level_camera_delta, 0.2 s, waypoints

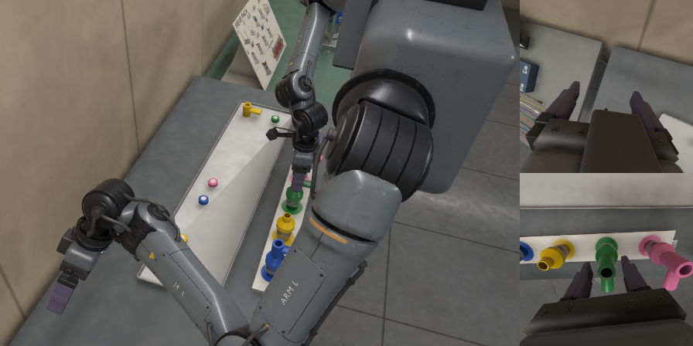R 184 885 923, 0 100 0, 11 0 99, 53. L -286 788 491, -41 88 -25, 8 31 95, 94. Base. Camera 1010, 6 68 73, 100 -9 0

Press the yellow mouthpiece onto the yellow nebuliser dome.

R499470503 L500500500 B500500500
